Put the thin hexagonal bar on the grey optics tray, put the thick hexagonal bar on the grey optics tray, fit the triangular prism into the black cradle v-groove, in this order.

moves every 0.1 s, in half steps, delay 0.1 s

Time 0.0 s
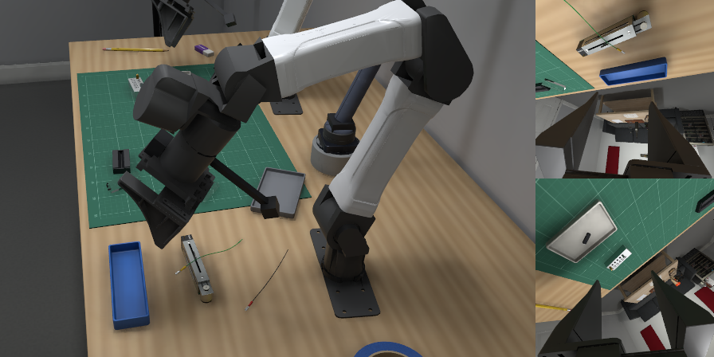C536 R452635565449577461500455411075 L473636405448585507476493403075

hold
L502502514500496500500
L505508536501490503500
L512516569
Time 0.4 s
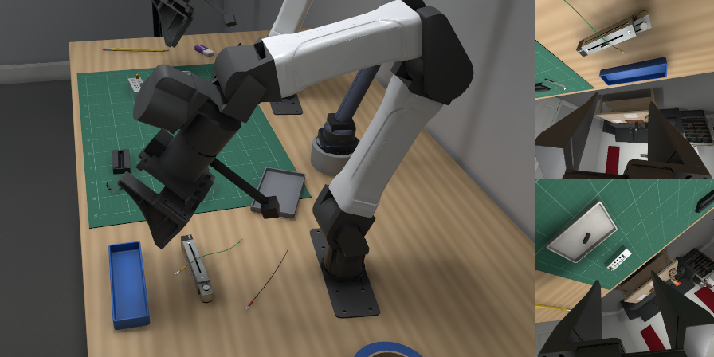C536 R452635565449577461500455411075 L473636406448585507476493403075

L519526610504492502500
L525538640505496498500
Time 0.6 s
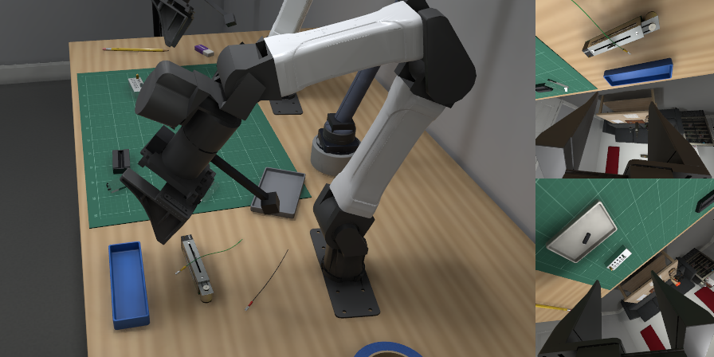C536 R452635565449577461500455411075 L474637410448585508476494403075

L526548653505500494500
L525554659504500491500
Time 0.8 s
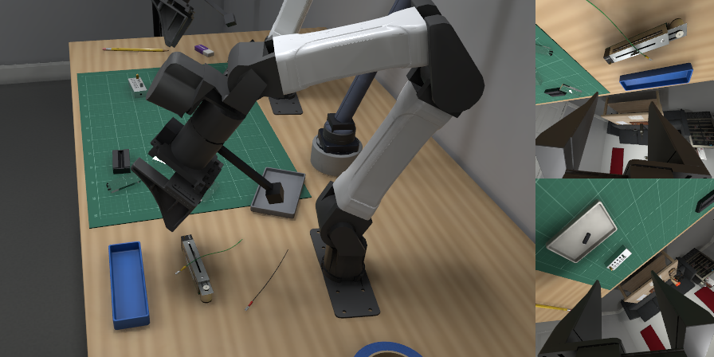C536 R452635565449577461500455411075 L476639420449586510472495404075

L524554661503502493500
L520548661504504495500
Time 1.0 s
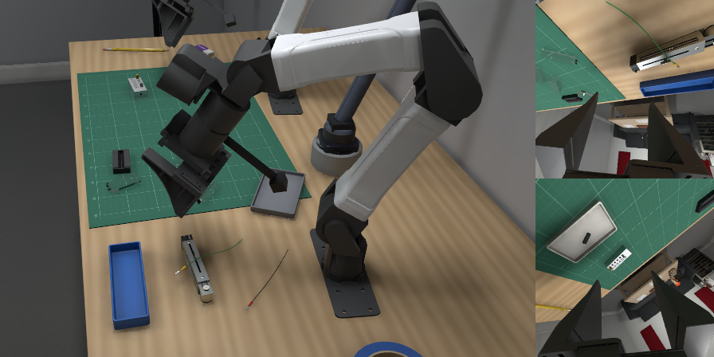C536 R452635565449577461500455411075 L478642432452587514467497405075

L515538662507504499500
L510530644506504501500
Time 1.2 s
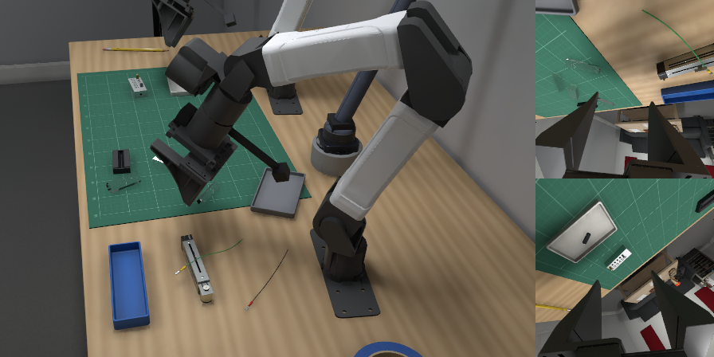C536 R452635565449577461500455411075 L480646443455588516463498407075

L508526621505502503500
L501518589505500503500
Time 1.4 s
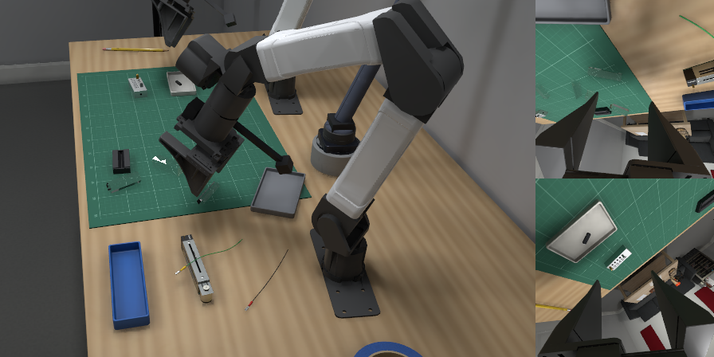C536 R452635565449577461500455411075 L483649455458589519459499409075

L492506560
L484496539
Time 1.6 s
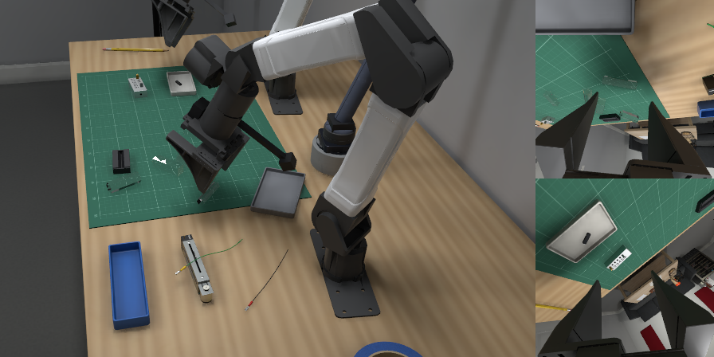C536 R452635565449577461500455411075 L485651459459589519458500409075

L481490526505494509500
hold
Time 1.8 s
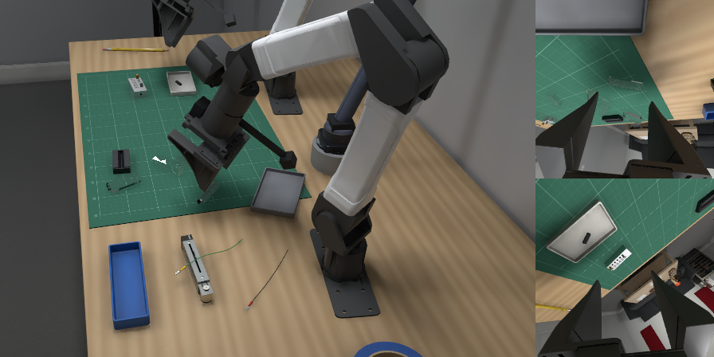C536 R452635565449577461500455411075 L485652460458589519458500409075

hold
L485494513
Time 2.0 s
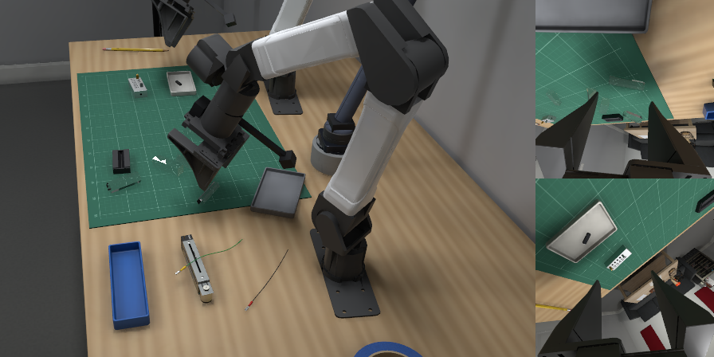C536 R452635565449577461500455411075 L484652461458589519459500409075

L484510510
L484532510
L486554507500496504500
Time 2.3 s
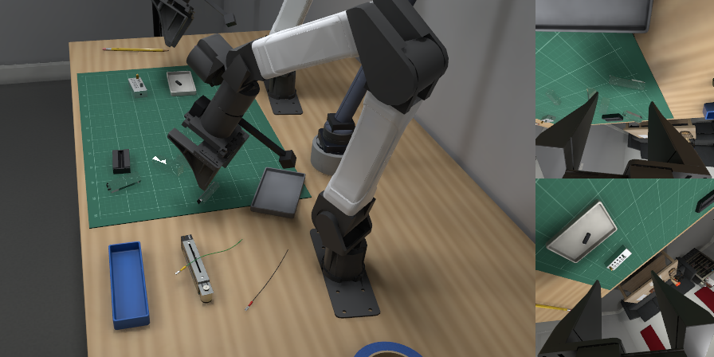C536 R452635565449577461500455411075 L484652461457588519459500409075

L491572500496496503500
L495576491494496499500
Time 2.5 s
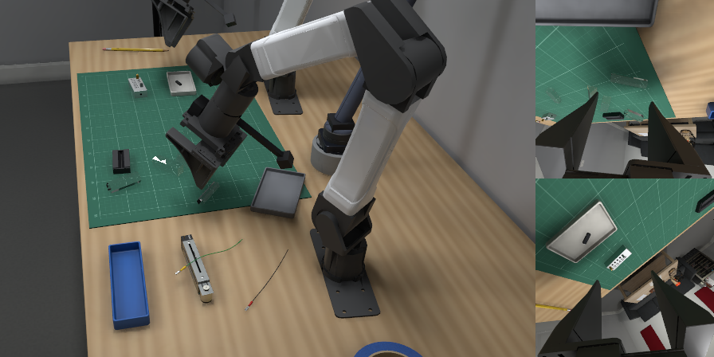C536 R452635565449577461500455411075 L483654462456587520459501409075

L493562488494498499500
L488540492497498501500
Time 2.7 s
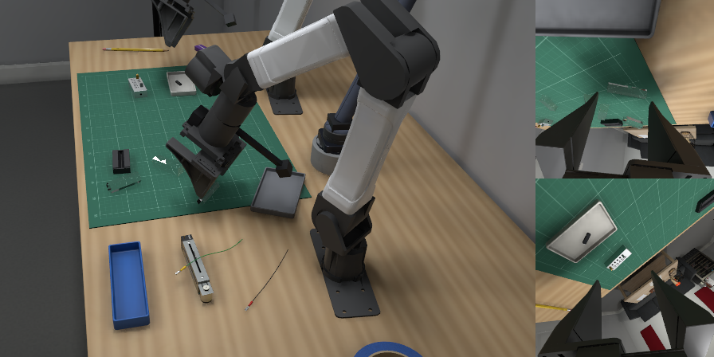C536 R452635565449577461500455411075 L483658461457589518459500409075

hold
L486514498
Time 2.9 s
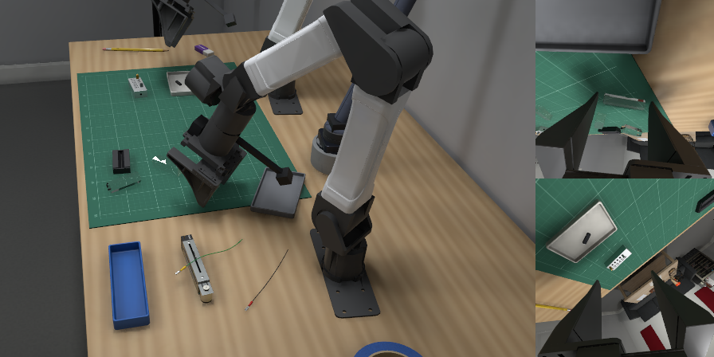C536 R452635565449577461500455411075 L484661461458589517460499408075

hold
L494512493
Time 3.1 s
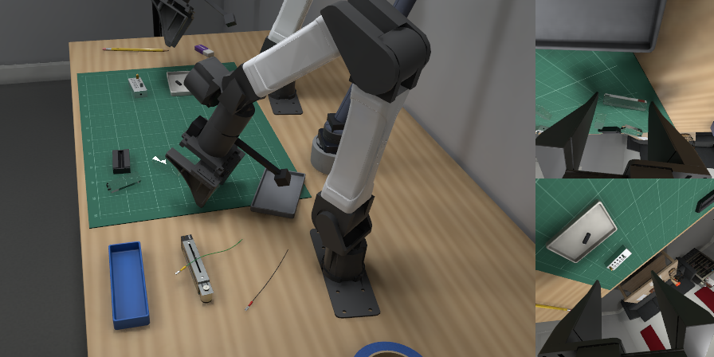C536 R452635565449577461500455411075 L482662461457588518460499408075

L497512492497500501481
hold
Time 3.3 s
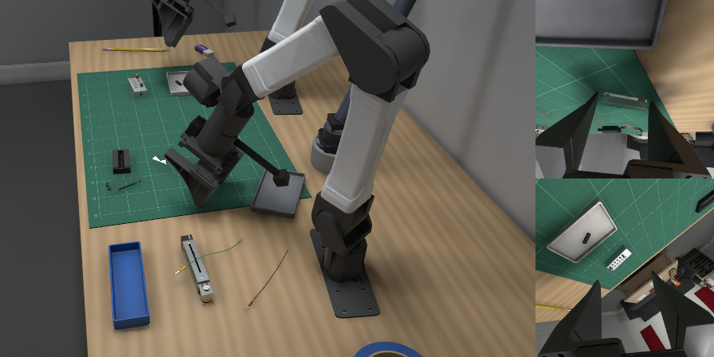C536 R452635565449577461500455411075 L482662461457588518460499408075

hold
L500512491496500498494
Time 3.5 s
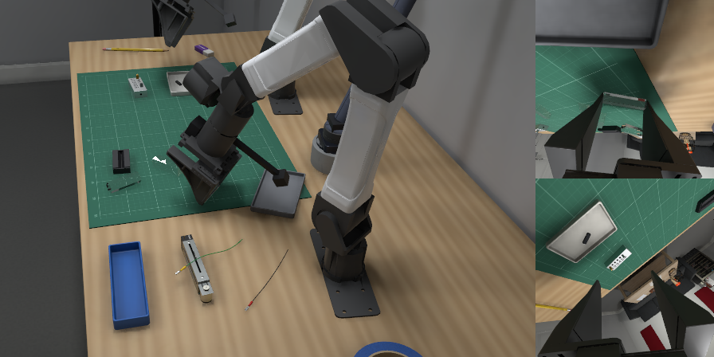C536 R452635565449577461500455411075 L482662461457588518460499408059

hold
hold
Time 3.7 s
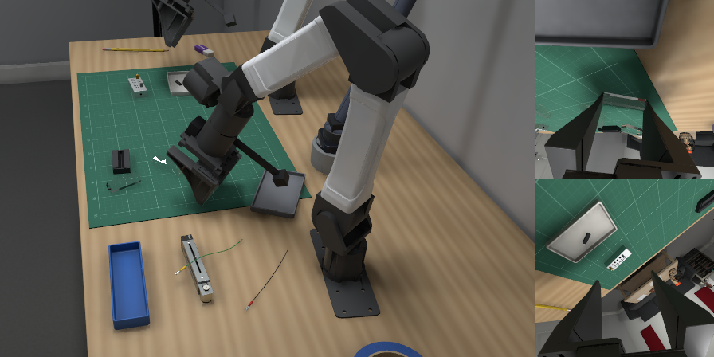C536 R452635565449577461500455411075 L482662461457588518460499408059

L500490491
L500470491497498501500
L501452489497494501500
L506436487498486499500
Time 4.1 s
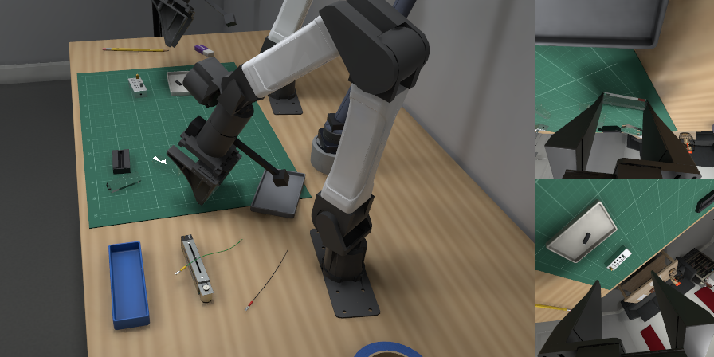C536 R452635565449577461500455411075 L482662461457588518460499408059

L520418496503478504500
L541414506506468507500
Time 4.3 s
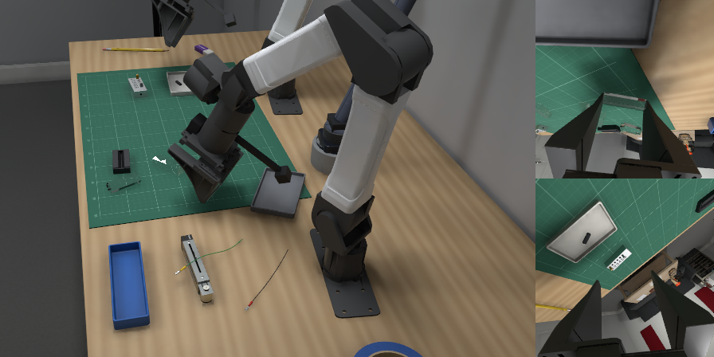C536 R452635565449577461500455411075 L483659461458589517461499408059

L582440503503464504500
L621472501500464500500
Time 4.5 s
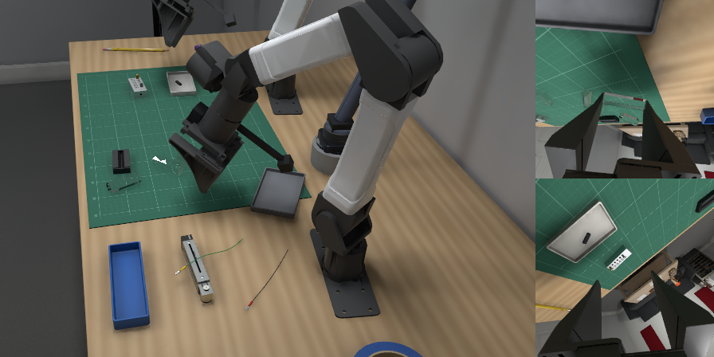C536 R452635565449577461500455411075 L485652462454587517466501406059

L636500497496466498500
L632522491
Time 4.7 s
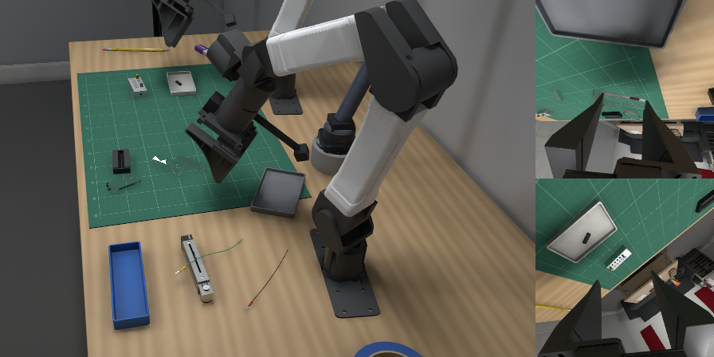C536 R452635565449577461500455411075 L493649465453586518469503405059

L618542480
L591544476488478497500
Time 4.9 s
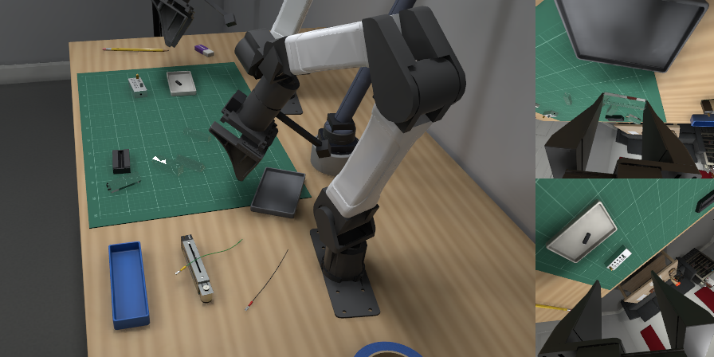C536 R452635565449577461500455411075 L501651465454587516471502404059

L557536478489482499500
L533526482
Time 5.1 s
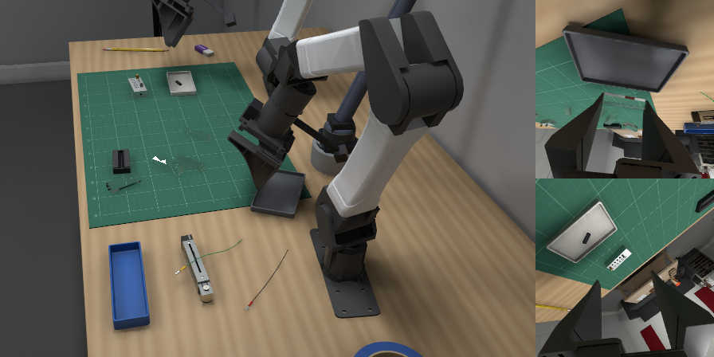C536 R452635565449577461500455411075 L509654464455588512475500403059

L516518485493488501500
hold
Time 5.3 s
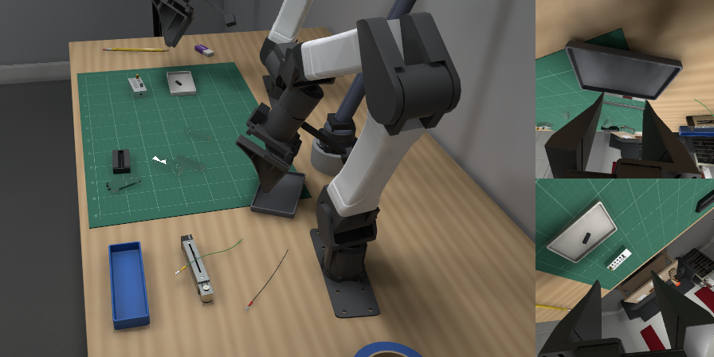C536 R452635565449577461500455411075 L510655464455588511476499403059

hold
hold
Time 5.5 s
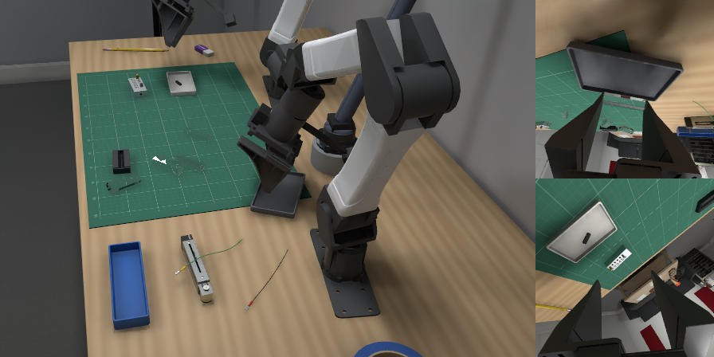C536 R452635565449577461500455411075 L510655464454588510478500402059

L493520492496498503500
L484528497499498506500
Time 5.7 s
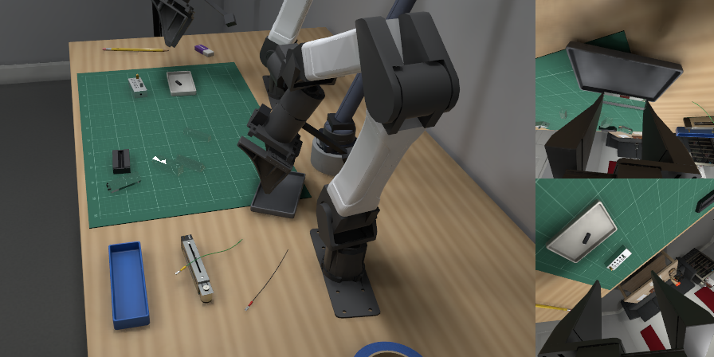C536 R452635565449577461500455411075 L510655464454588509479499402059

L483538494
L483544494497498505500
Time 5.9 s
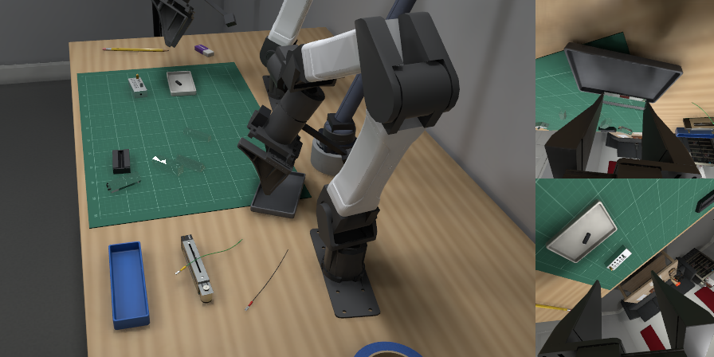C536 R452635565449577461500455411075 L510656464454588509479499402059

L485538495
L488528497498500504500
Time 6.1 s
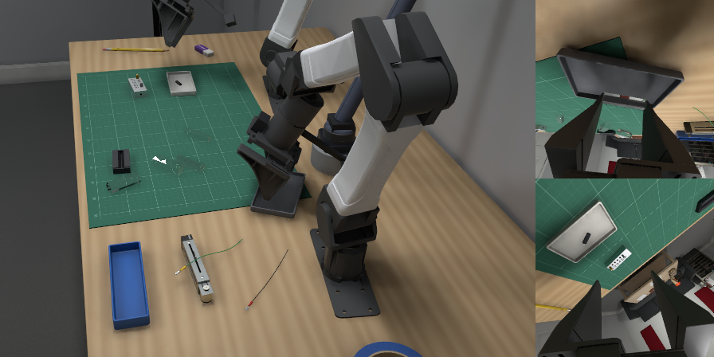C536 R452635565449577461500455411075 L509659463454588508480499402059

hold
hold
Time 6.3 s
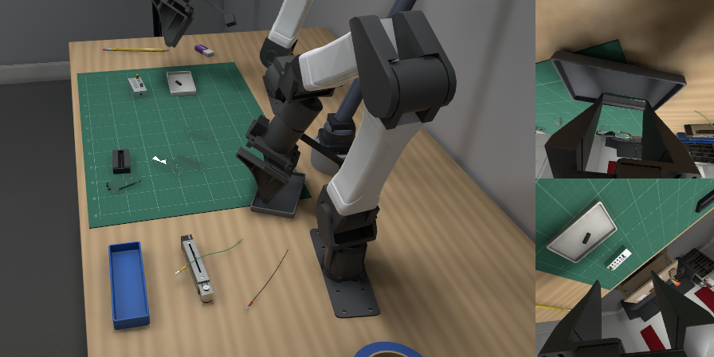C536 R452635565449577461500455411075 L509660464453588509480499402059

L494514493
hold
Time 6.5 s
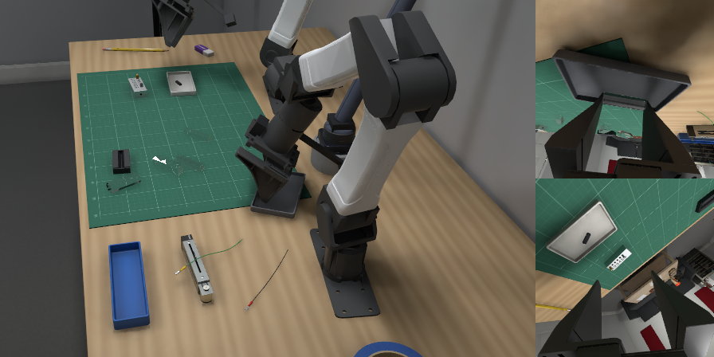C536 R452635565449577461500455411075 L509661464453588510479500402059

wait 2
L496514489496500500512
hold
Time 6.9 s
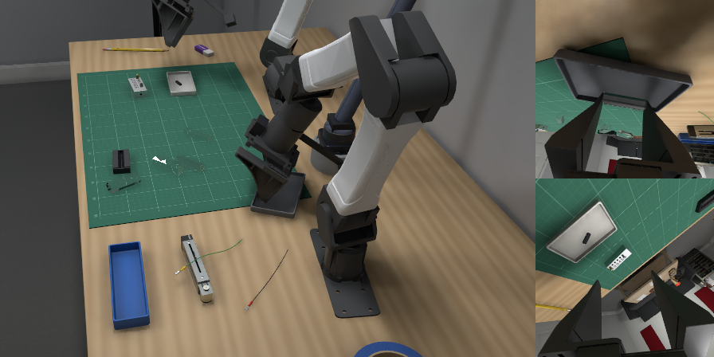C536 R452635565449577461500455411075 L509661464453588510479500402059

hold
hold
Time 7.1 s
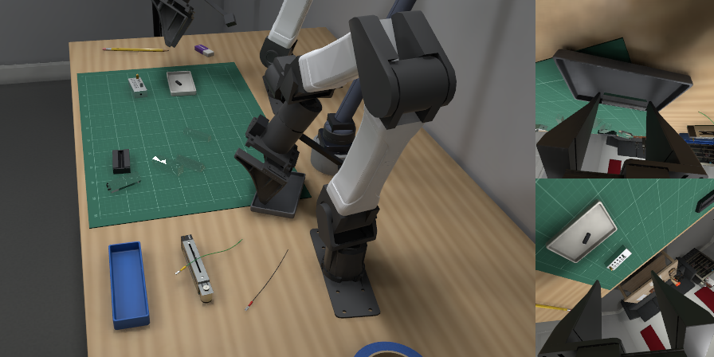C536 R452635565449577461500455411075 L509661464453588510479500402071

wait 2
L499492488
L498470490497502501500
L500450500497512501500
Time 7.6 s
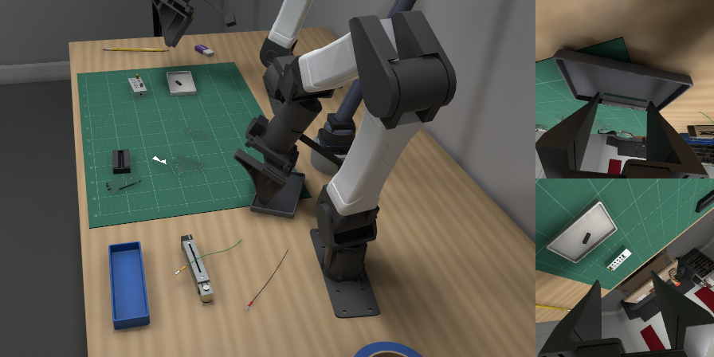C536 R452635565449577461500455411075 L508661464453588510479500402071

L494430513500524500504
L461424528505536503500
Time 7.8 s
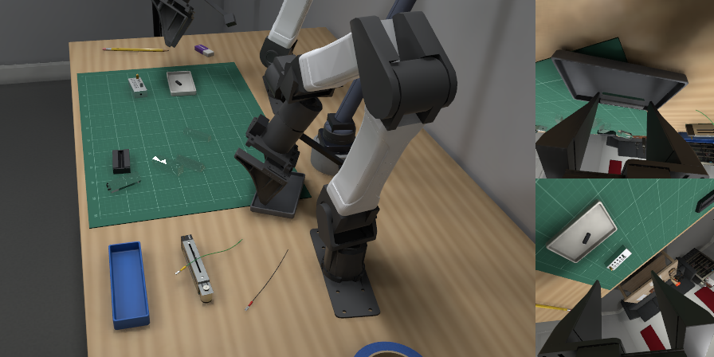C536 R452635565449577461500455411075 L509659463453588509478499402071

L424430535507544503500
L388452523505548503500
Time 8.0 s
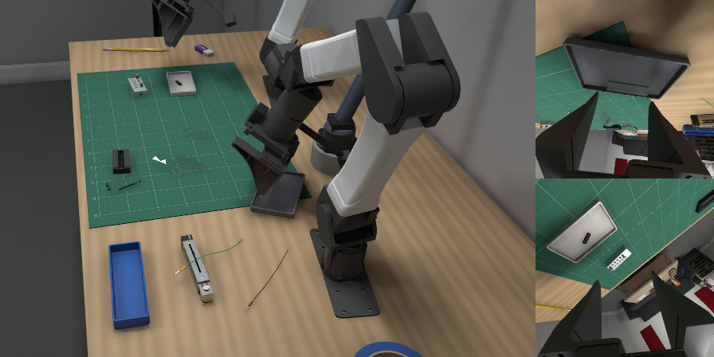C536 R452635565449577461500455411075 L507654466453587513473500404075

L362470513505554504500
L346484512502560505500
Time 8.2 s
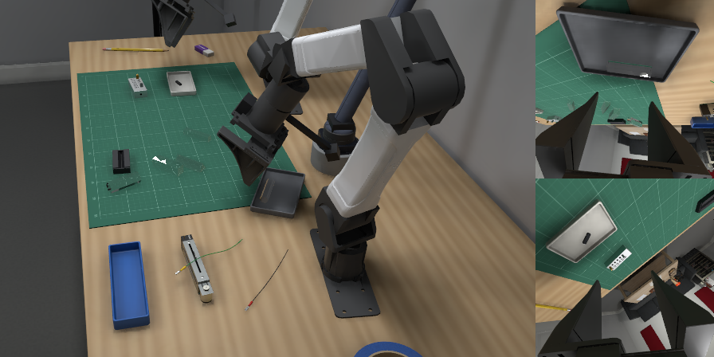C536 R452635565449577461500455411075 L498651465454587517467501406075

L338490511503564508500
L335490514505566509500
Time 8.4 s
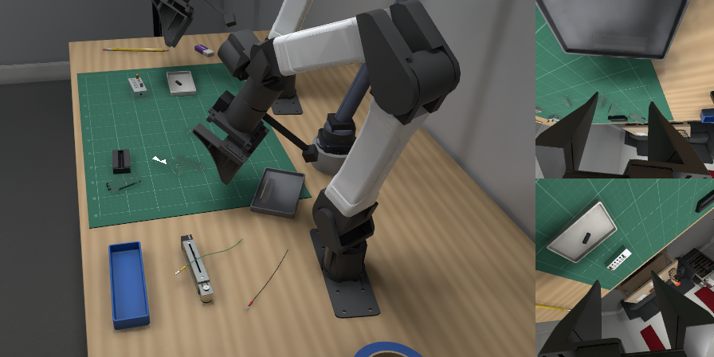C536 R452635565449577461500455411075 L488651464456588519459500409075

L332488514507568510500
L335492514506566507500
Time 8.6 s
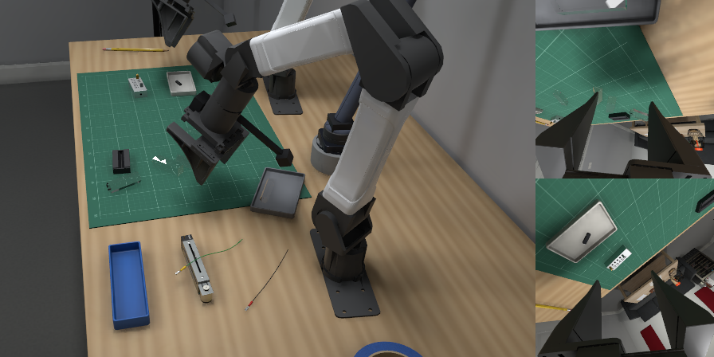C536 R452635565449577461500455411075 L478651464459588524450500414075

L341496510506564505500
L346504508505558504500
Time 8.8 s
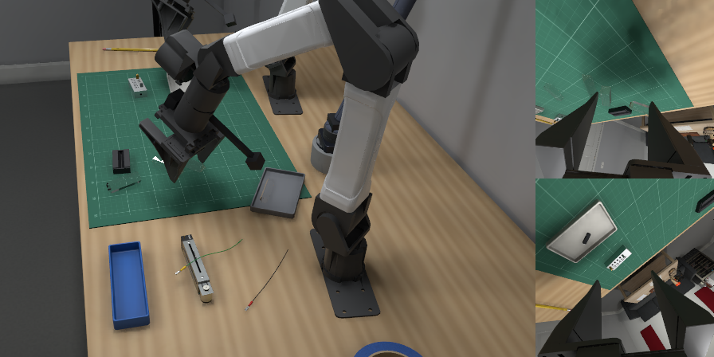C536 R452635565449577461500455411075 L470651464460587528443500418075

L356512506505552504500
L378518505505542504500
